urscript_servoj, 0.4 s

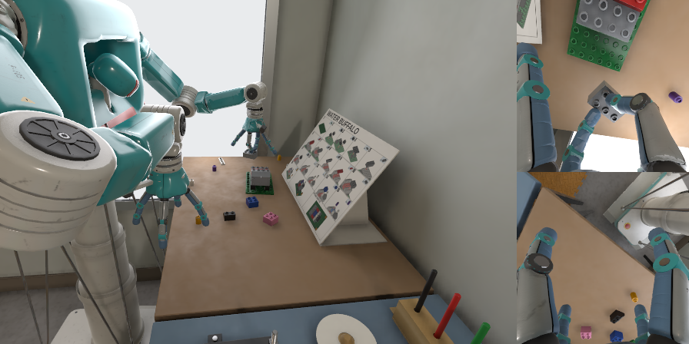R joints 49 54 -74 135 59 -87 -1, 272 -201 111, 0 1 -100, 0 100 1, 126, tips 0 -73 123, 72 0 123, 0 72 123, -72 0 123. L joints 29 29 -17 91 37 -108 88, 467 307 91, 1 0 -100, -46 -89 0, 13, tips 0 14 123, 89 0 115, 0 -13 122, -86 0 116. Torso joints 524. Base. Camera 410 -724 478, 7 90 -42, 100 -5 6
servoj([0.8485, 0.9467, -1.2854, 2.3497, 1.0314, -1.5132, -0.0195]) # right
rq_move(0) # right
set_thumb([0.000, -0.073, 0.123]) # right
set_index([0.072, 0.000, 0.123]) # right
set_middle([0.000, 0.072, 0.123]) # right
set_ring([-0.072, 0.000, 0.123]) # right
servoj([0.5071, 0.5102, -0.3007, 1.5886, 0.6541, -1.8815, 1.5342]) # left
rq_move(228) # left
set_thumb([0.000, 0.014, 0.123]) # left
set_index([0.089, 0.000, 0.115]) # left
set_middle([0.000, -0.013, 0.122]) # left
set_ring([-0.086, 0.000, 0.116]) # left
set_torso([0.524])
set_base([0.000, 0.000, 0.0000])

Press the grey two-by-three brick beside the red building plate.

servoj([0.8479, 0.9469, -1.2857, 2.3489, 1.0309, -1.5122, -0.0204]) # right
servoj([0.6213, 0.5659, -0.4739, 1.5782, 0.7943, -1.8387, 1.2474]) # left
rq_move(255) # left
set_thumb([0.000, -0.002, 0.114]) # left
set_index([0.088, 0.000, 0.114]) # left
set_middle([0.000, 0.009, 0.109]) # left
set_ring([-0.082, 0.000, 0.118]) # left
set_base([0.000, 0.000, -0.0001])
